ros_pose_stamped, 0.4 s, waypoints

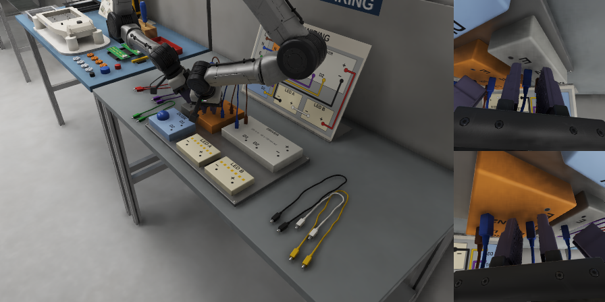R 73 -165 75, 35 30 -89, -65 76 0, 23. L 72 -54 72, 37 -31 -87, 64 77 0, 23. Base. Camera -530 -1034 714, 48 62 -62, 78 -62 -1
right_pose: {position: {x: 0.0728, y: -0.1653, z: 0.0751}, orientation: {x: -0.336, y: 0.912, z: 0.081, w: 0.220}}
right_gripper: {position: 0.0228}
left_pose: {position: {x: 0.0715, y: -0.0537, z: 0.0717}, orientation: {x: 0.328, y: 0.911, z: -0.086, w: 0.235}}
left_gripper: {position: 0.0228}
base: {forward: 0.0000, left: 0.0000, turn_left: 0.000}

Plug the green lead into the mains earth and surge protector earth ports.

right_pose: {position: {x: 0.0386, y: -0.1775, z: 0.1066}, orientation: {x: -0.309, y: 0.931, z: 0.063, w: 0.185}}
right_gripper: {position: 0.0297}
left_pose: {position: {x: 0.0358, y: -0.0191, z: 0.1041}, orientation: {x: 0.303, y: 0.930, z: -0.063, w: 0.197}}
left_gripper: {position: 0.0288}
